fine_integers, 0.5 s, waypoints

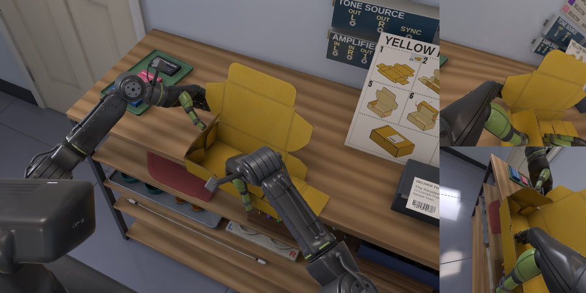R 498 -50 801, -2 -5 -100, 65 76 -5, 96, tips 16 -13 123, 21 105 125, 4 106 126, -13 107 122, -28 104 102. L 631 95 875, -8 -85 -51, -98 -3 21, 96, tips 16 7 123, 21 -106 124, 4 -107 125, -12 -107 122, -28 -104 102. Base. Camera -51 -345 1704, 55 34 -76, 47 -88 -6
49761,-5028,80052,-10808,-29432,858,9600,1642,-1319,12273,2130,10489,12452,364,10566,12567,-1253,10698,12155,-2815,10444,10218,63122,9470,87462,16646,-14354,7214,9600,1603,674,12330,2074,-10610,12405,410,-10650,12514,-1243,-10662,12162,-2810,-10406,10221,0,0,0

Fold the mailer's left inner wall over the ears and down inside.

49676,-5099,79245,-10517,-29301,1279,9600,1351,-1189,12312,2138,10540,12446,564,11159,12519,-1256,10666,12164,-2816,10434,10224,60846,8619,87018,18545,-14556,9180,9600,1599,683,12340,2173,-10602,12408,410,-10663,12512,-1289,-10626,12116,-2807,-10411,10218,10,-10,-2
